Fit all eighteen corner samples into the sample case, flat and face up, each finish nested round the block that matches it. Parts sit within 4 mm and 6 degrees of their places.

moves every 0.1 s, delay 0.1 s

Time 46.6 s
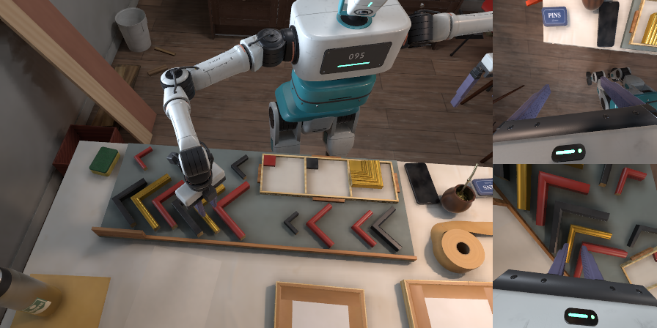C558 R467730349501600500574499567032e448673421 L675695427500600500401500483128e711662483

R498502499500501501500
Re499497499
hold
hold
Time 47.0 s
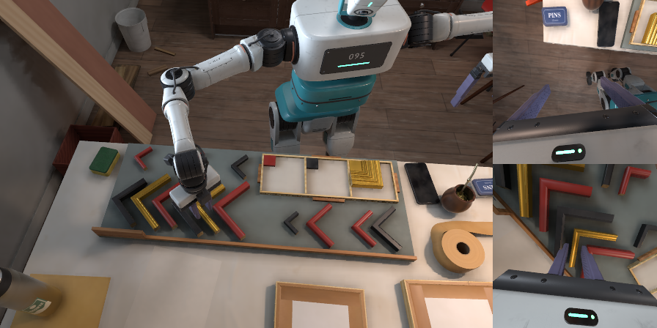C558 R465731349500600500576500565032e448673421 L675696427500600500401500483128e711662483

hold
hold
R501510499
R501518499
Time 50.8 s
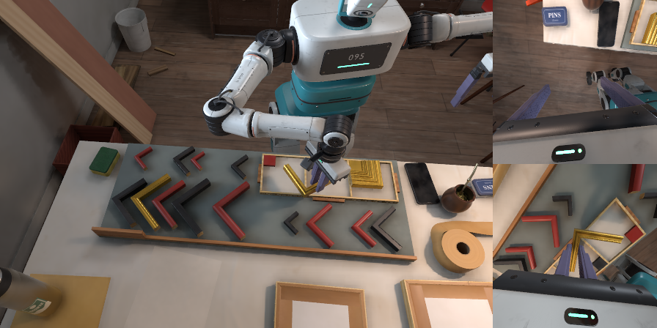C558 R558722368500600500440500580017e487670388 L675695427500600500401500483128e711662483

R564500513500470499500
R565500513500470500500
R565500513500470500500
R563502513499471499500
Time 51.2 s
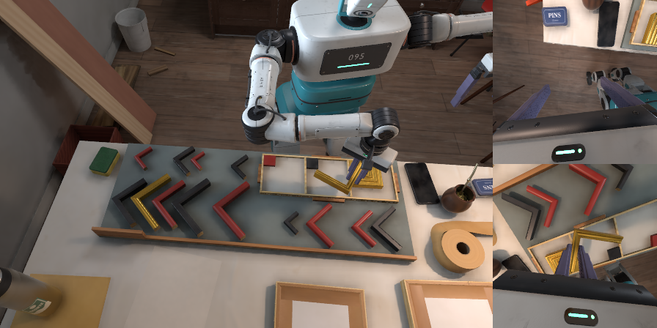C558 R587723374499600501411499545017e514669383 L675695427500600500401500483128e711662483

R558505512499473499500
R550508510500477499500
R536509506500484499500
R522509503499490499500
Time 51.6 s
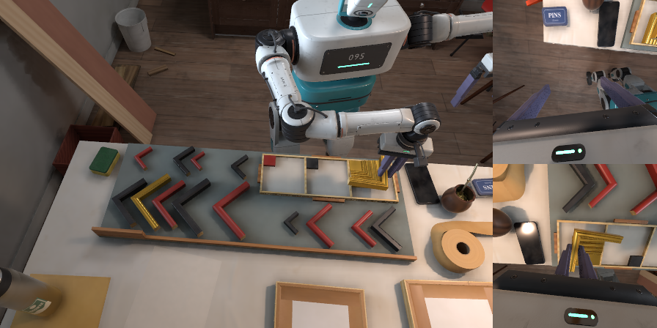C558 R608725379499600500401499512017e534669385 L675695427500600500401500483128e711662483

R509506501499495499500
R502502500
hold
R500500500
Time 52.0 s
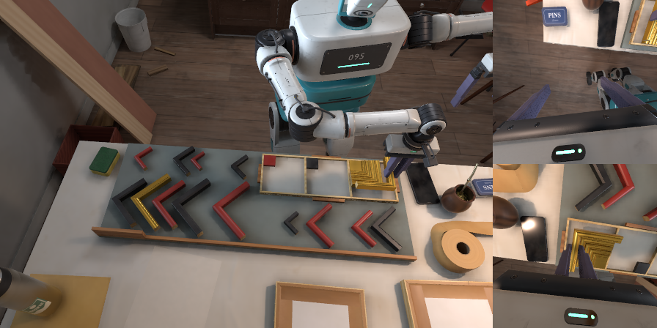C558 R611727379500600500400500507017e536670385 L675695427500600500401500483128e711662483

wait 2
R500507500501500500500
R500514501
R499517501
R498515501
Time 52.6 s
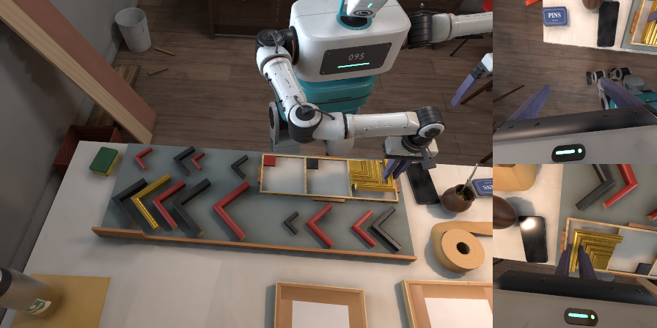C558 R611731379500600500400500507017e536672385 L675695427500600500401500483128e711662483

R497508503
R496502504
hold
R499500501
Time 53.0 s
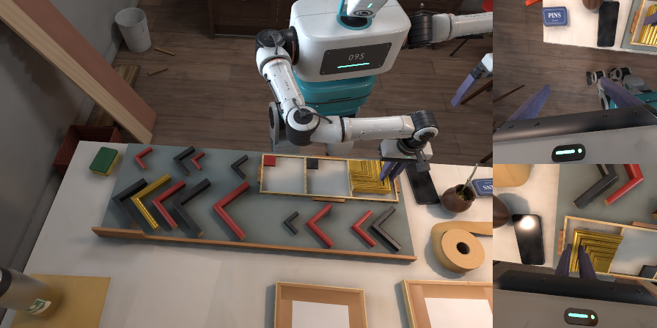C558 R610734380501600500400501507017e534673385 L675695427500600500401500483128e711662483

hold
hold
R499500501501500500513
hold
hold
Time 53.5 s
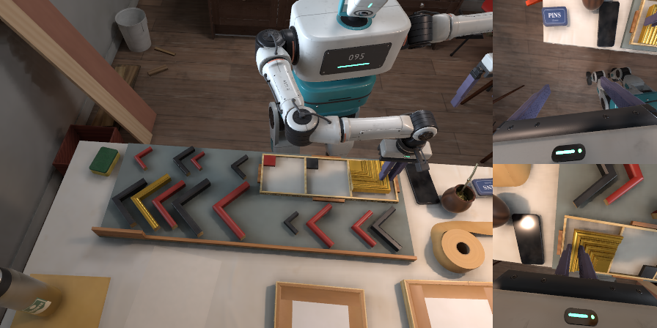C558 R610734380501600500400501507017e534674385 L675695427500600500401500483128e711662483

hold
hold
hold
hold
hold
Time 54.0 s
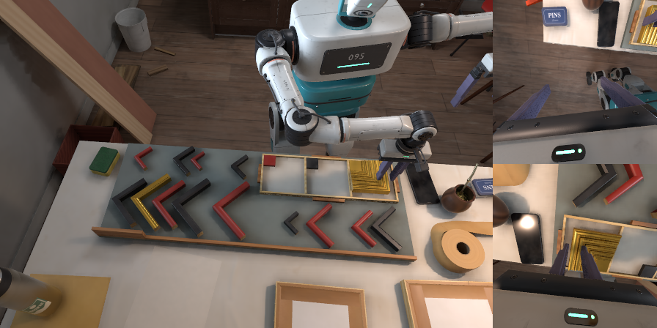C558 R609734380501600501400501507030e534674385 L675695427500600500401500483128e711662483

hold
hold
R501500501
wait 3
R500493500500500500504
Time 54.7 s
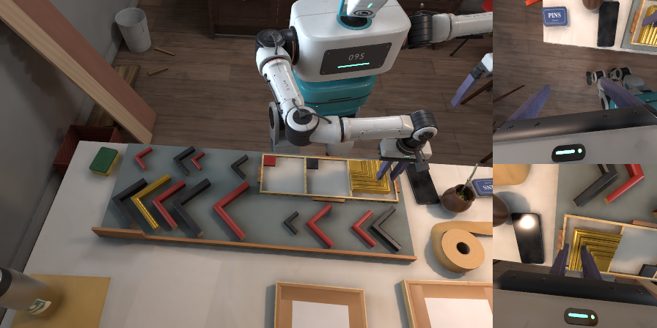C558 R610734381501600501400501507030e534674385 L675695427500600500401500483128e711662483

R499486499
R491483498500503500500
R480483497500507501500
R464487495500512501500
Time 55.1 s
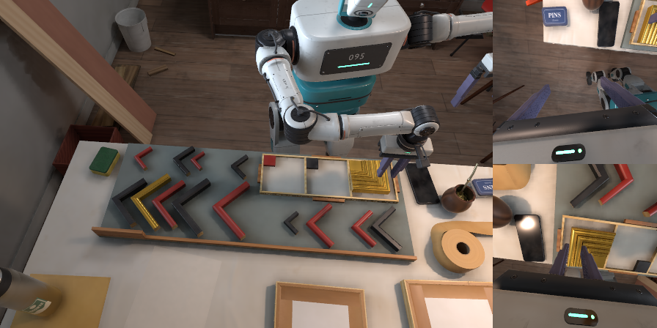C558 R605727380500600501401500512034e531670384 L675695427500600500401500483128e711662483

R451493493500517500500
R441497491500521500500
R436500491500523500500
R434501491501523501500
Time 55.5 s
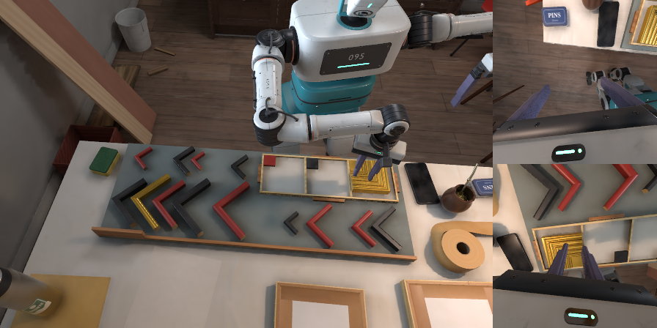C558 R581725376501600500409501541034e506671383 L675695427500600500401500483128e711662483

R434500491501523501500
R434500491501524501500
R433501491501524501500
R433501491500523501500
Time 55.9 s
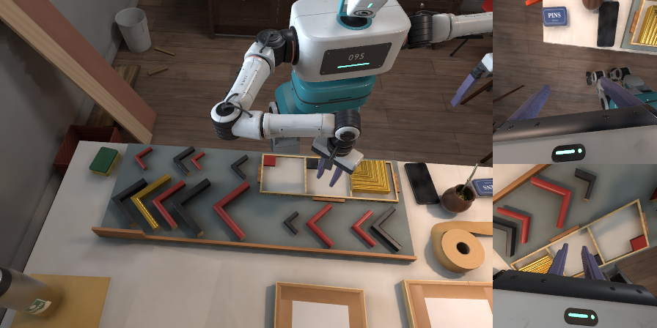C558 R552725372501600500429500571034e480672391 L675695427500600500401500483128e711662483

R434500491500523501500
R434500491501523501500
R434500491501523501500e460498536
R434500491500523501500e465497537
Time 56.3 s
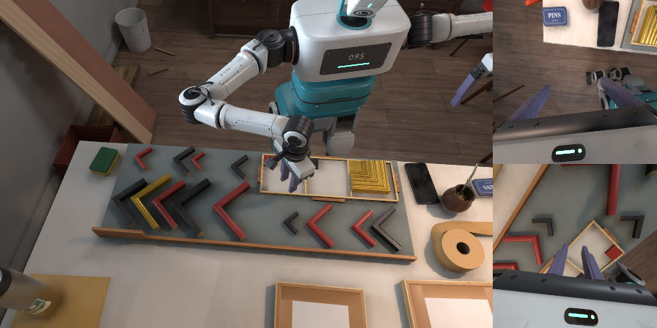C558 R523726368501600501458500591034e459672407 L675695427500600500401500483128e711662483

R435500491500523501500e470498536
R435500491500523501500
R435500491500523501500
R434500491500523501500
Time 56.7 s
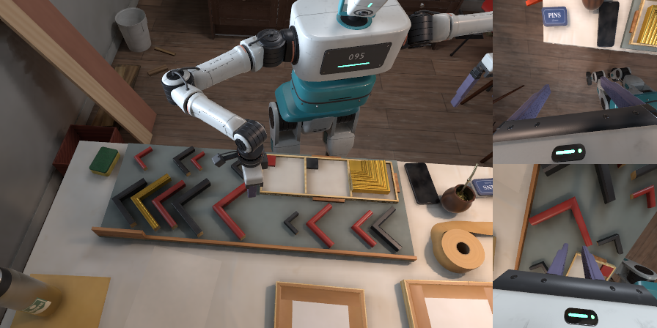C558 R494726364501600500493500600034e448672422 L675695427500600500401500483128e711662483

R434500491500523501500
R434500491500523501500
R435500491500523501500
R435500490500523501500
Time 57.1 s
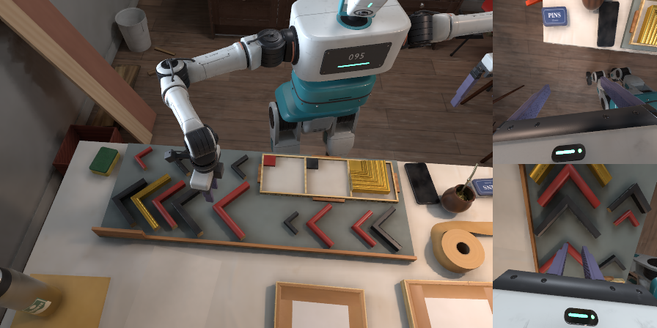C558 R465726360501600501528499596034e444672430 L675695427500600500401500483128e711662483

R435500490499523501500
R434501490499523501500
R435502490500523501500
R441506490500521501500
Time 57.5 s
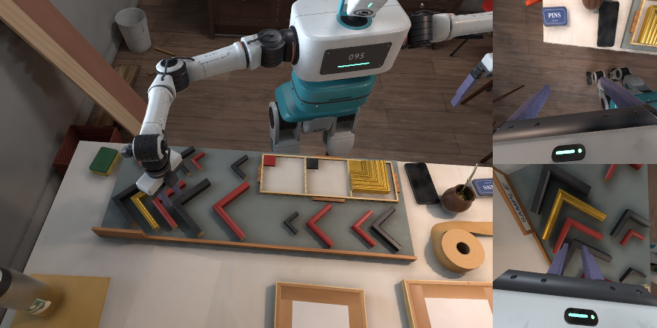C558 R436726356501600501560498580034e445672429 L675695427500600500401500483128e711662483

R450509491499518502500
R464509493499513502500e508497485 Le500500501
R477508495500508502500
R489505496
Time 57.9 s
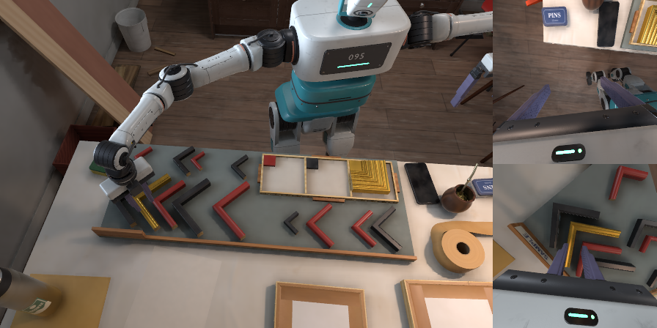C558 R419730354501600501576499566034e448671421 L675695427500600500401500483128e711662483

hold
R500500499499500501500
hold
hold
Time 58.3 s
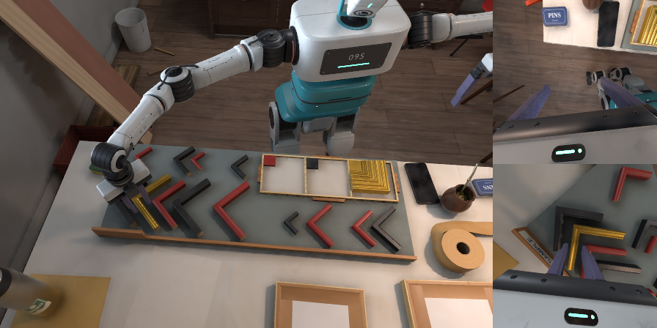C558 R418730353500600500576500565034e448671421 L675695427500600500401500483128e711662483

hold
hold
R500509499
R499517498
R499515499
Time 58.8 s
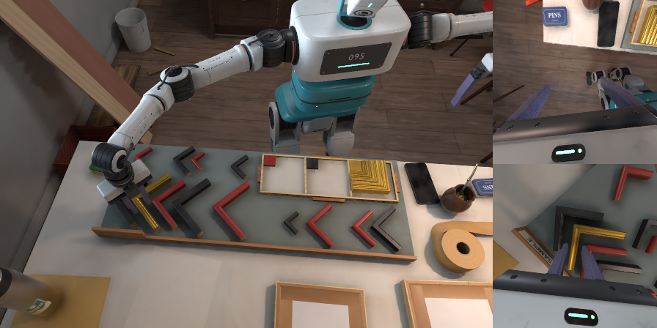C558 R418733353500600500576500565034e449673421 L675695427500600500401500483128e711662483

R500509499
hold
R500501500
hold
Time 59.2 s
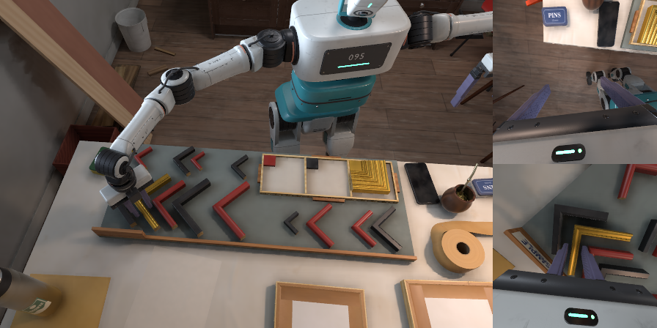C558 R418736353500600500576500565034e449673421 L675695427500600500401500483128e711662483

hold
R500500500500500500480
hold
hold
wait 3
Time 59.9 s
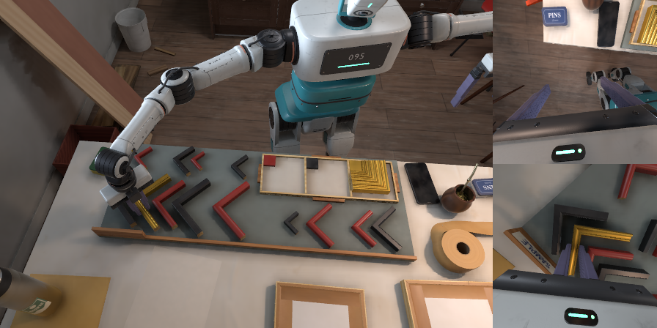C558 R418736353500600500576500565019e448673421 L675695427500600500401500483128e711662483

hold
R500500500500500500492
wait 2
R500488500
R502476500
R509470501500497500500
R519471502500493500500
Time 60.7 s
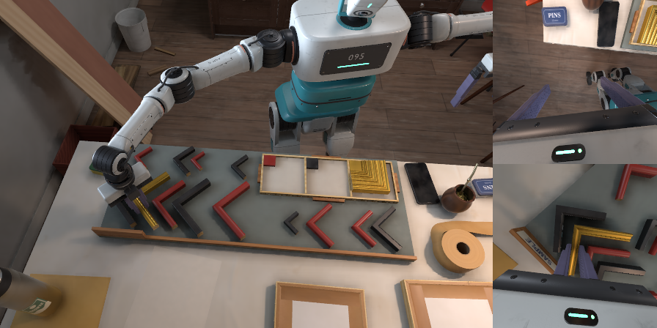C558 R419730352500600500575500566019e448671421 L675695427500600500401500483128e711662483

R533479504500489500500
R547489506501484499500
R557496507501481499500
R562499507501479499500
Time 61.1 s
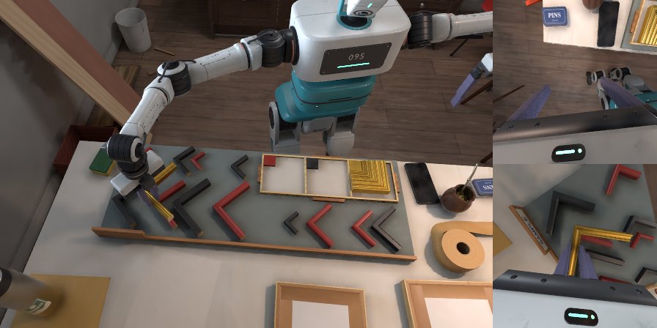C558 R435722354499600500561501579019e445671428 L675695427500600500401500483128e711662483

R563500508501478499500
R564500508501478498500
R564500507501478498500
R564501507500478499500
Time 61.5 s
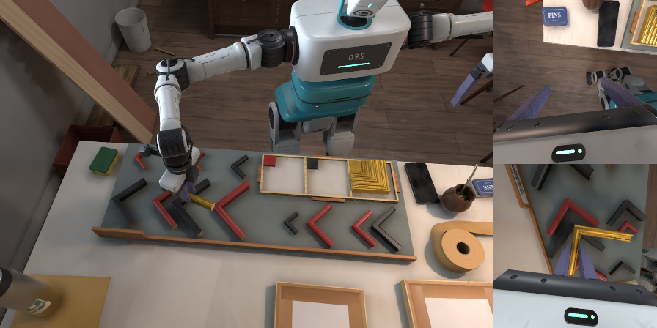C558 R462722358499600500532500595019e445672428 L675695427500600500401500483128e711662483

R565501507500479499500e507497485 Le500500501
R565500507501479499500
R564499507501478499500
R564501507501478499500
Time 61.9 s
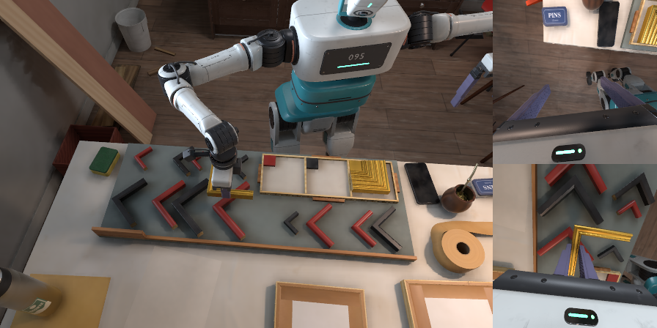C558 R490722361499600500499500600019e449671420 L675695427500600500401500483128e711661483

R563501507500478499500
R563500507500478499500
R564499507500479499500
R564500507501479499500e535496466
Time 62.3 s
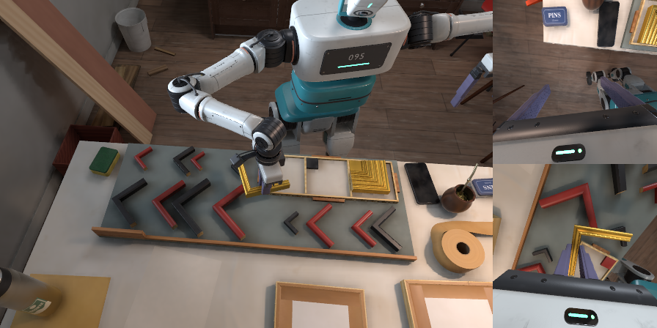C558 R518722365500600500466500594019e461671405 L675695427500600500401500483128e711661483

R563500507501478499500
R562499507500478499500
R562500507499479500500
R563500507499479500500
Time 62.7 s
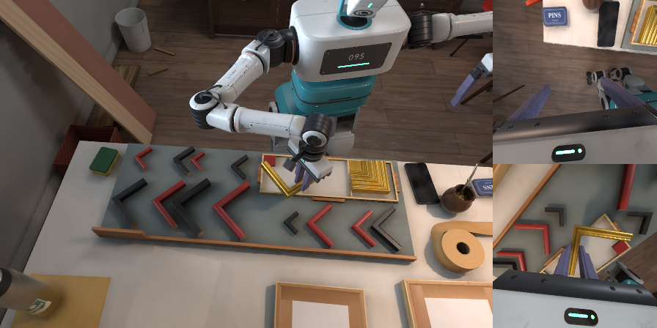C558 R546722368500600500437500578019e480670391 L675695427500600500401500483128e711661483

R563500507500478499500
R563499507500478499500
R563499507500479499500
R563500507500479499500
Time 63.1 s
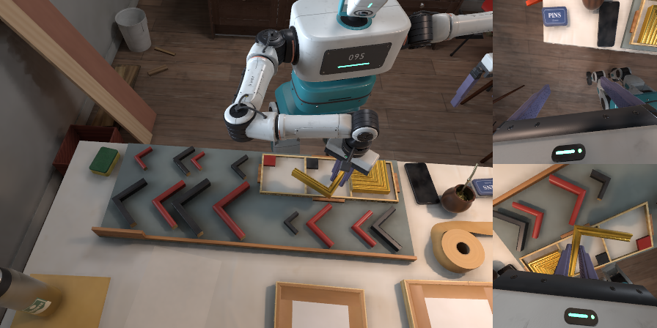C558 R574722371499600501415499553019e505669383 L675695427500600500401500483128e711661483

R563501507499479499500
R562502507499479499500
R557505506499480499500
R549508505499483499500
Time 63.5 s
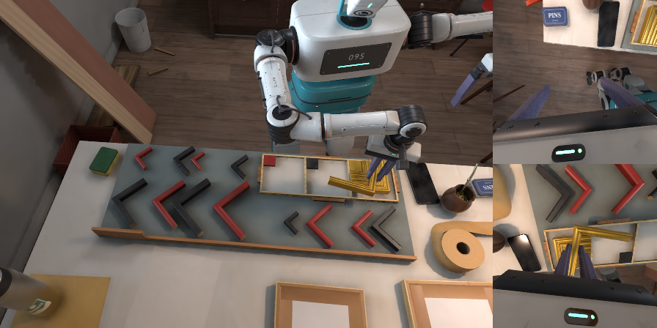C558 R601722375499600501403499523019e531668384 L675695427500600500401500483128e711661483

R535509503499488499500
R521509501500493499500
R509506500500497499500
hold
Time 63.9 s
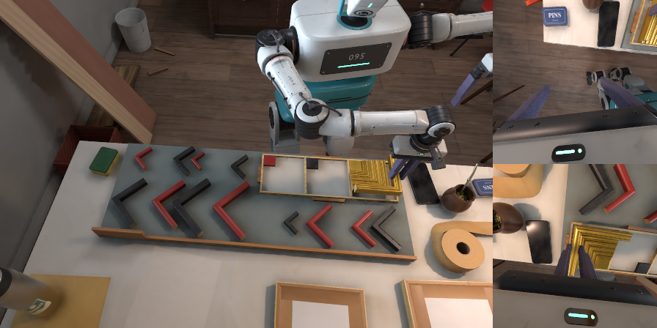C558 R615726376500600500400500507019e541669387 L675695427500600500401500483128e711661483

R500500499
hold
hold
hold
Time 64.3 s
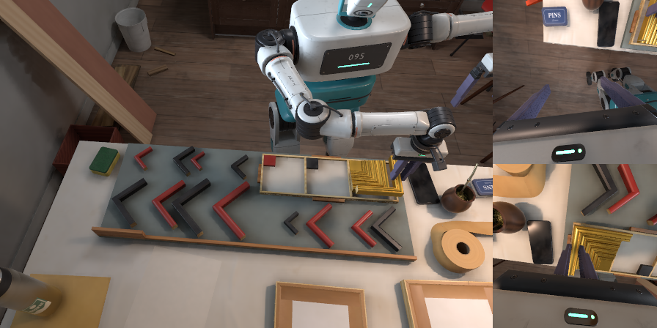C558 R615726376500600500400500507019e541669387 L675695427500600500401500483128e711661483

R500506500503500503500
R500512500506500506500
R499512501504500505500
R497507503
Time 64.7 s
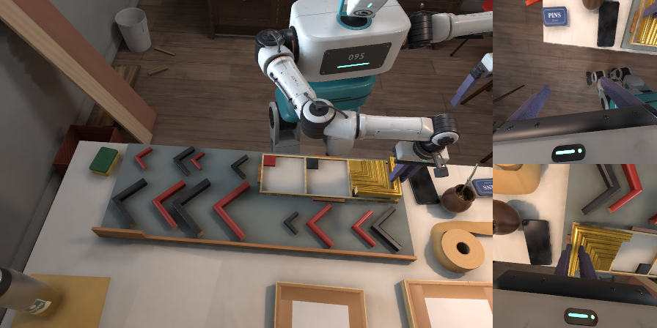C558 R615730376494600506400494507019e546670389 L675696427500600500402500483128e711661483

R498506503
R500507500
R501506498501500500500
R502502498
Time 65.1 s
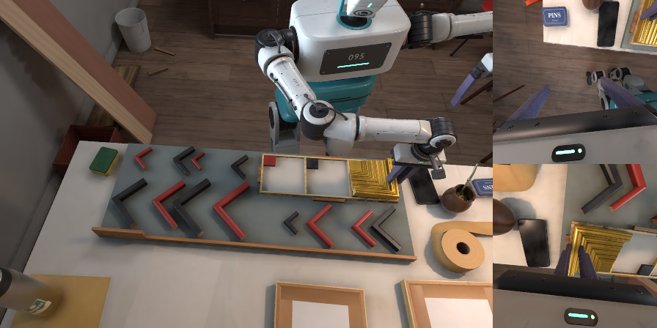C558 R615733377494600506400494507019e545672388 L675695427500600500401500483128e711661483

R501500499497500498500
R500501500495499496500
R499502501496499496500
R499501501497500497500
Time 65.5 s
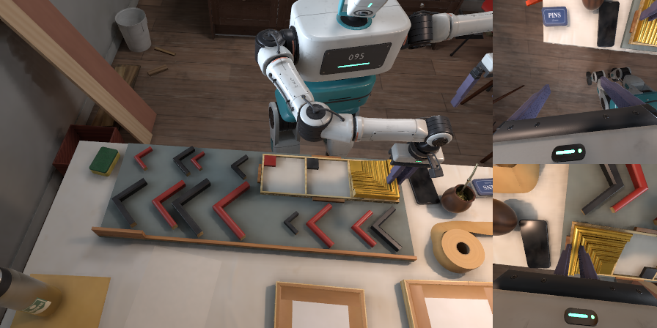C558 R615734377499600501400498507019e542672387 L675695427500600500401500483128e711661483

hold
hold
R500500500
hold
hold
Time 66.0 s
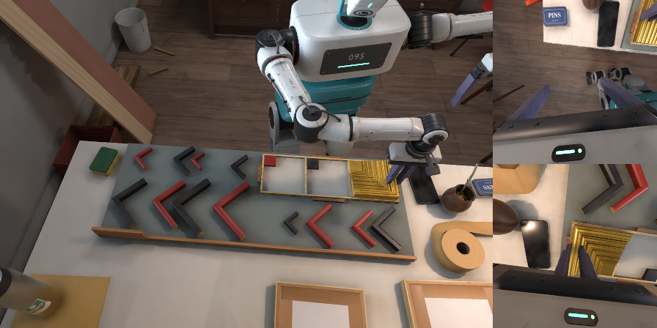C558 R615734377500600500400500507019e540672387 L675695427500600500401500483128e711661483

R500495500
R500490500
R501484499
R502482498
R502488499
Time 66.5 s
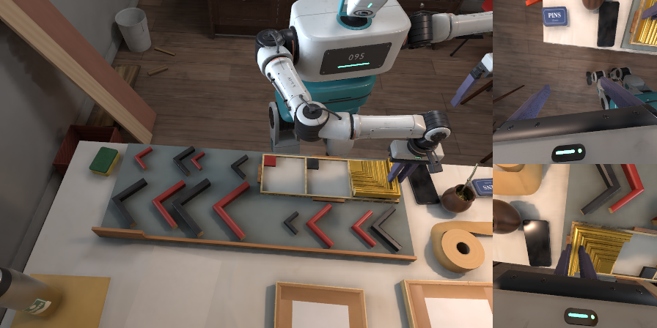C558 R615729376500600500400500507019e541669387 L675695427500600500401500483128e711661483

hold
hold
hold
hold
R500506499504500503500
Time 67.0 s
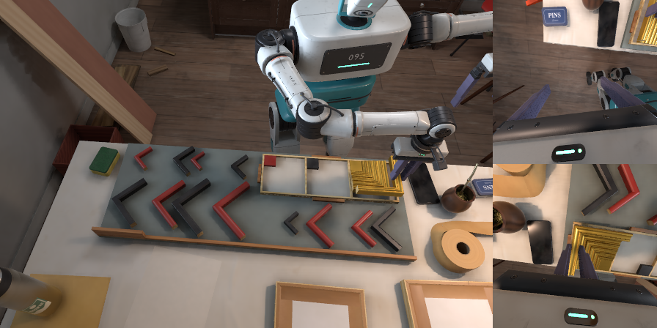C558 R615727376500600500400500507019e542669387 L675695427500600500401500483128e711661483

R501512498507500506500
R499511501
R497507503
R497506502
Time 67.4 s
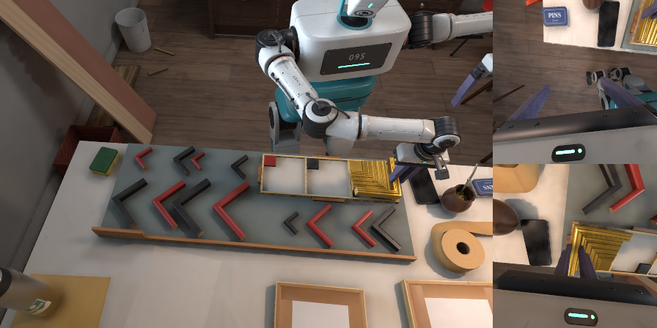C558 R615731376494600506400494507019e545671388 L675695427500600500401500483128e711661483

R499507501
R501506499
R502503497
R502501498498500499500
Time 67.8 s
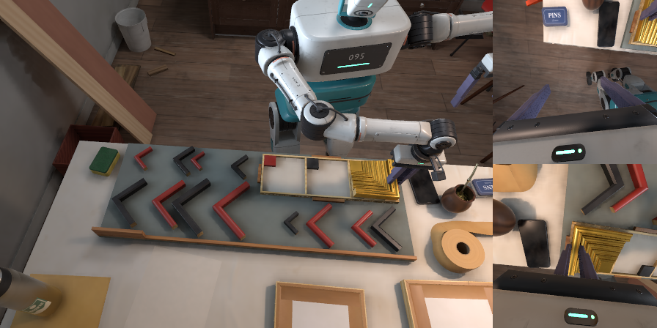C558 R615733376494600506400494507019e546672389 L675695427500600500401500483128e711661483

R501501499495500496500
R500501500495499495500
R500501501497499497500
R500500501
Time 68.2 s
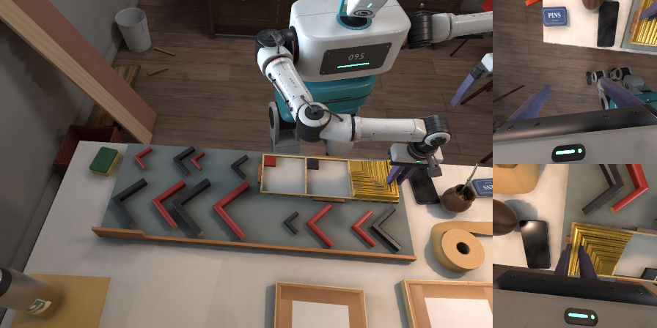C558 R615734376499600500400499507019e541672387 L675695427500600500401500483128e711661483

R500500500499500499500
hold
hold
R500500500501500500513
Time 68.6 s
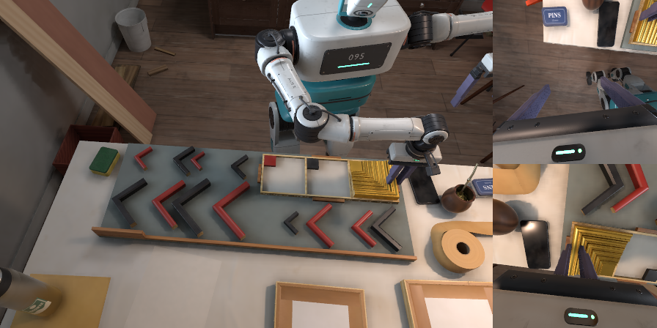C558 R615734377500600499400500507019e541672387 L675695427500600500401500483128e711661483

hold
hold
hold
hold
